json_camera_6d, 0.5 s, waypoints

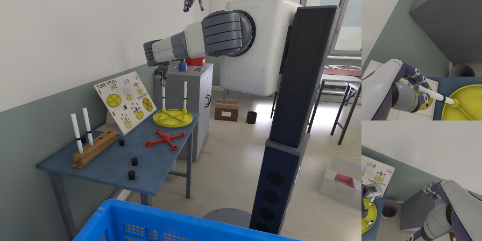R 71 -621 1149, -1 91 41, -78 -26 57, 96, tips 15 -12 123, 21 106 124, 4 106 125, -13 107 122, -28 104 102. L -110 -231 1301, -6 90 43, 31 43 -85, 6, tips 15 -37 124, 23 -59 125, 6 -57 126, -10 -43 56, -22 -42 51. Base. Camera 1273, 1 -91 -41
{"right": {"position": [0.071, -0.621, 1.149], "rotation": [-0.626, 0.313, -0.714, -0.780, -0.261, 0.569], "gripper": 0.096, "thumb": [0.015, -0.012, 0.123], "index": [0.021, 0.106, 0.124], "middle": [0.004, 0.106, 0.125], "ring": [-0.013, 0.107, 0.122], "little": [-0.028, 0.104, 0.102]}, "left": {"position": [-0.110, -0.231, 1.301], "rotation": [0.950, -0.080, 0.303, 0.308, 0.426, -0.851], "gripper": 0.006, "thumb": [0.015, -0.037, 0.124], "index": [0.023, -0.059, 0.125], "middle": [0.006, -0.057, 0.126], "ring": [-0.010, -0.043, 0.056], "little": [-0.022, -0.042, 0.051]}, "base": [0.000, 0.000, 0.000]}

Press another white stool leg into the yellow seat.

{"right": {"position": [0.071, -0.621, 1.150], "rotation": [-0.626, 0.313, -0.714, -0.779, -0.260, 0.570], "gripper": 0.096, "thumb": [0.015, -0.012, 0.123], "index": [0.021, 0.106, 0.124], "middle": [0.004, 0.106, 0.125], "ring": [-0.013, 0.107, 0.122], "little": [-0.028, 0.104, 0.102]}, "left": {"position": [-0.109, -0.242, 1.296], "rotation": [0.950, -0.085, 0.301, 0.308, 0.416, -0.856], "gripper": 0.016, "thumb": [0.015, -0.031, 0.124], "index": [0.023, -0.065, 0.126], "middle": [0.006, -0.063, 0.126], "ring": [-0.010, -0.043, 0.056], "little": [-0.022, -0.042, 0.050]}, "base": [0.000, 0.000, 0.000]}
